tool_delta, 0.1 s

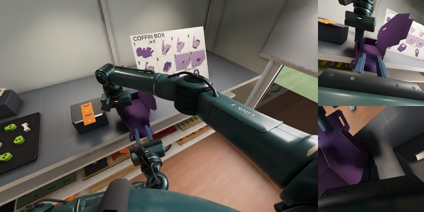R -160 453 420, 8 100 1, -99 8 -14, 1. L -68 437 326, -31 1 95, 95 -8 31, 30. Base. Head -14 43. Camera 1307, 0 68 73, 100 0 0

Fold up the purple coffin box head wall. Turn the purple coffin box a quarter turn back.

R500500501500500500499 L500497470501500499500 B500500500 E500500
